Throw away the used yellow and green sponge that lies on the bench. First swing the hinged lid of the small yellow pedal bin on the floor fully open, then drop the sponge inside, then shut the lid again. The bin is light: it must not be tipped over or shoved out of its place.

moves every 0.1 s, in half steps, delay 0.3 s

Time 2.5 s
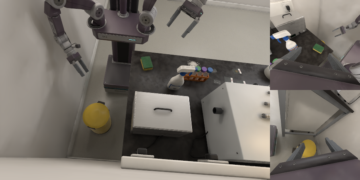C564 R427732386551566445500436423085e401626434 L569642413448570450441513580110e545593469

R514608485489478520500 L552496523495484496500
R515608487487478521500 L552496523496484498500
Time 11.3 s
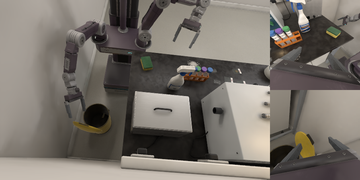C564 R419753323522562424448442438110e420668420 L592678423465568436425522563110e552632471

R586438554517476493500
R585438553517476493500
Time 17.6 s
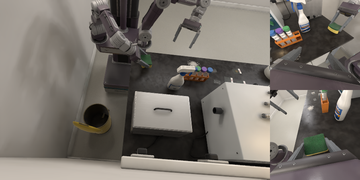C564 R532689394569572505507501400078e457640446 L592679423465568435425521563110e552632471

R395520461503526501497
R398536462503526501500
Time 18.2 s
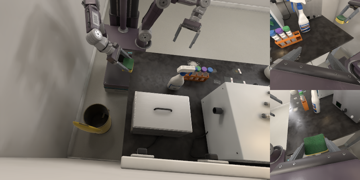C564 R498691381569571486476504403077e444635453 L592678423465568435425521563110e552632471

R430588462503524501500
R435592463503524501500
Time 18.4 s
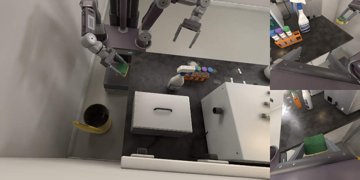C564 R492696377568571483470505405077e443636452 L592678423465568435425521563110e552632471

R443594464501522502500
R446596466501522502500
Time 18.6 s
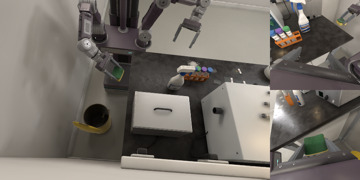C564 R484705373567571478462506408077e441637450 L592678423465568435425522563110e552632471

R451600466503522501500
R453600467503522501500
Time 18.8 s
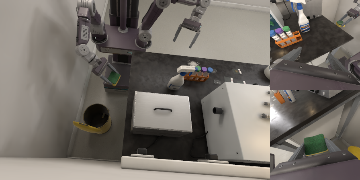C564 R478715369565571473455508411077e439638446 L592678423465568435425522563110e552632471

R458602466504522502500
R459604468504522502500
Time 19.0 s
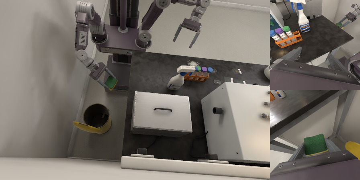C564 R473725366563571469448508415077e437641441 L592678423465568435425522563110e552632471

R463604471502522503500
R464604472502522503500
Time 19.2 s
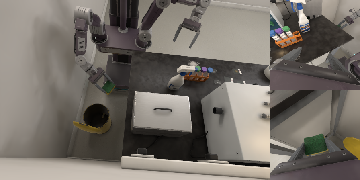C564 R468735362560572465442509419077e435645436 L592678423465568435425522563110e552632471

R466606473504522502500
R466606473504522502500
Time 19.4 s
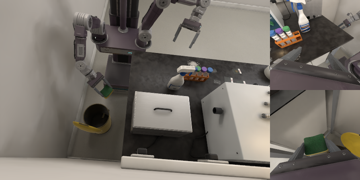C564 R464747359557573462436510424077e433650430 L592678423465568435425522563110e552632471

R467606475502522503500
R467606475502522503500
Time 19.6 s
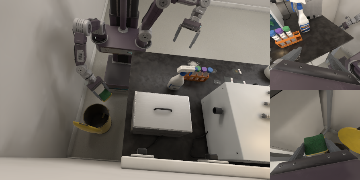C564 R461758356553574458430510429077e432656425 L592678423465568435425522563110e552632471

R468608477502522503500
R467608478502524503500
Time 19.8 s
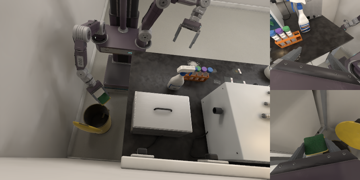C564 R457769353550575456425511435077e430664420 L592678423465568435425522563110e552632471

R467606478500524504500
R465606479499526505500
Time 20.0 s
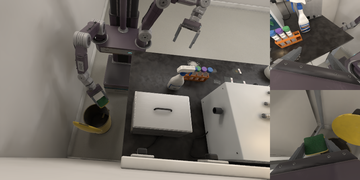C564 R454780351546576453420511441077e429672415 L592678423465568435425522563110e552632471

R466606480499526505500
R464606481499526505500
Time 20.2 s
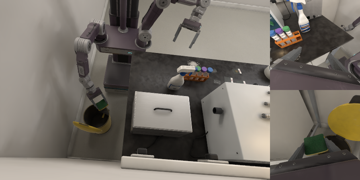C564 R451792348541577450416511448077e428681412 L592678423465568435425522563110e552632471

R463606480497526506500
R462606482498528508500
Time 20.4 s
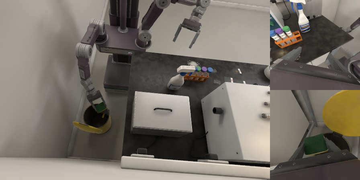C564 R447803346535577447411510455077e428690410 L592678423465568435425522563110e552632471

R462606485496528509500
R461602488495528507500
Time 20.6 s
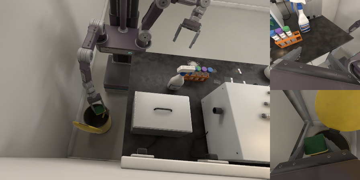C564 R442817344527578443406508465077e428706409 L592678423465568436425522563110e552632471

R467588491495524507500
R475566493494520506500
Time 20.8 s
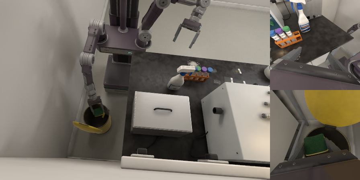C564 R439826343521578442404506472077e429712409 L592678423465568436425522563110e552632471

R485540495495512503500
R494518497497506502533
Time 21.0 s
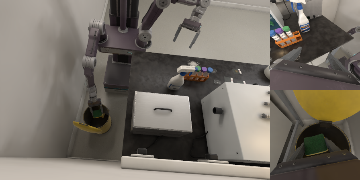C564 R435838342512578439401502483077e431729414 L592678423465568436425522563110e552632471

R496504498
hold
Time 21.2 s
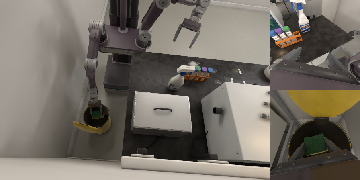C564 R433843342509577437401501487077e432733415 L592678423465568436425522563110e552632471

hold
hold
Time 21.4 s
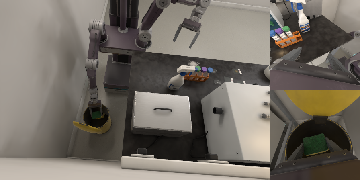C564 R433844341508577436401500489110e432737417 L592678423465568436425522563110e552632471

hold
hold
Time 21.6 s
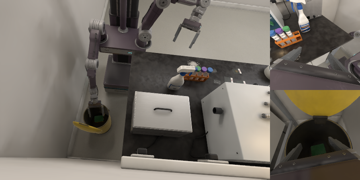C564 R432844341507577436401500489110e432737417 L592678423465568435425522563110e552632471

hold
R502498499
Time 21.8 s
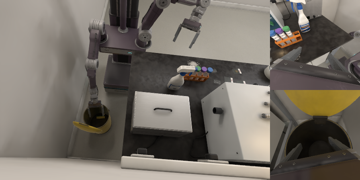C564 R432844341507577436401500489110e432737417 L592678423465568435425522563110e552632471

hold
hold
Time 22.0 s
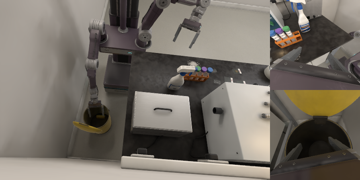C564 R433844341507577436401500489110e432737417 L592678423465568435425522563110e552632471

hold
R501492502500498500500
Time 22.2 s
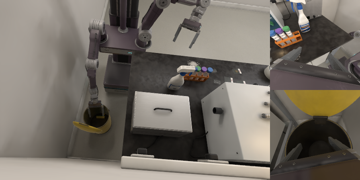C564 R433844341507577436401500489110e432737417 L592678423465568435425522563110e552632471

R500478500499494503500
R496444493499486510500
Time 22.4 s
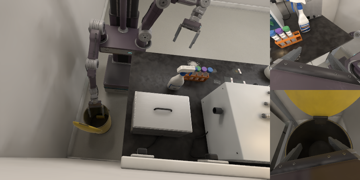C564 R433844341507577436401500489110e432737417 L592678423465568435425522563110e552632471

R489414485498478517500
R483396478497476520500
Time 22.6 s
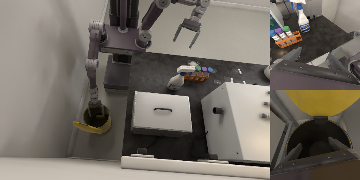C564 R433842341508577436401500487110e432735416 L592678423465568435425522563110e552632471

R478392473494476522483
R477392472492476523500
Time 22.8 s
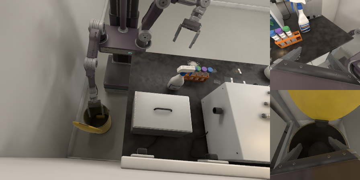C564 R432836340508577436402495482110e432731414 L592678423465568435425522563110e552632471

R474392471491478521500
R474392471491480521500
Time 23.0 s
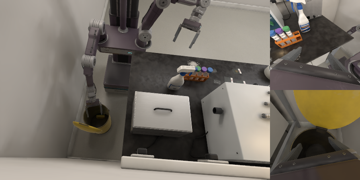C564 R431825338508576436404488474110e430720411 L592679423465568435425522563110e552632471

R475392473490480522500
R476392470486480524500
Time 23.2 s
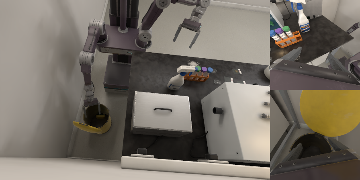C564 R427812334507574434409477465093e428705409 L592678423465568435425522563110e552632471

R477394464484480525500
R478404457482480524500
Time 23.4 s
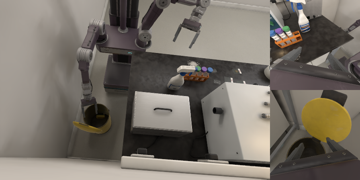C564 R425803332506573432413471461093e427700409 L592678423465568435425522563110e552632471

R479416452480480525500
R484436447479482524500
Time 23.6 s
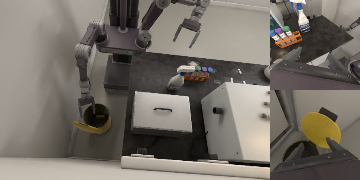C564 R423789327505569428420459456093e426689410 L592678423465568435425522563110e552632471

R487458445478482522500
R494492441482484517500
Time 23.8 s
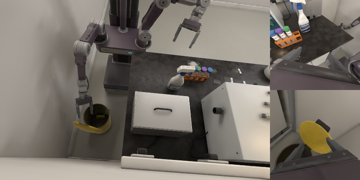C564 R421783324504565424426451454093e426687411 L592678423465568435425522563110e552632471

R500516443485488511500
R504528450491494505500
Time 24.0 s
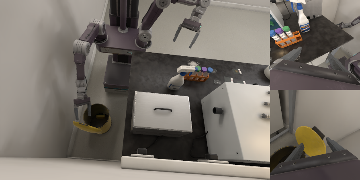C564 R420777318504560420434442453093e426685411 L592678423465568435425522563110e552632471

R502526460497498502474
R501516477
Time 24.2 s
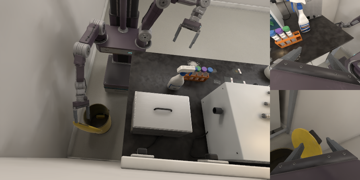C564 R419777312506555417440435453093e425690410 L592678423465568435425522563110e552632471

R500506491
R501502497
